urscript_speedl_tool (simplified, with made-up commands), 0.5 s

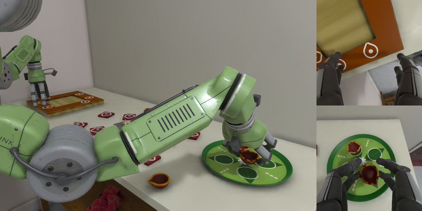R 240 294 516, 44 76 48, 74 0 -67, 33, tips 18 -25 147, 18 24 146, -18 27 147, -18 -27 147. L -566 293 1026, 2 100 4, 34 3 -94, 126, tips 18 74 147, 18 -74 147, -18 -74 147, -18 74 147. Base. Camera 360, 0 31 95, 100 1 0

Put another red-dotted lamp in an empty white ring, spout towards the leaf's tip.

right: speedl(in_tool([-0.027, 0.003, 0.029, -0.04, 0.00, 0.04]), a=5)
right: rq_move(187)
right: set_thumb([0.000, 0.000, 0.000])
right: set_index([0.000, 0.000, 0.000])
right: set_middle([0.000, -0.005, -0.001])
right: set_ring([0.000, 0.006, -0.002])
left: speedl(in_tool([0.000, 0.000, 0.000, 0.00, 0.00, 0.00]), a=5)
left: rq_move(0)
left: set_thumb([0.000, 0.000, 0.000])
left: set_index([0.000, 0.000, 0.000])
left: set_middle([0.000, 0.000, 0.000])
left: set_ring([0.000, 0.000, 0.000])
set_base([0.000, 0.000, 0.000])
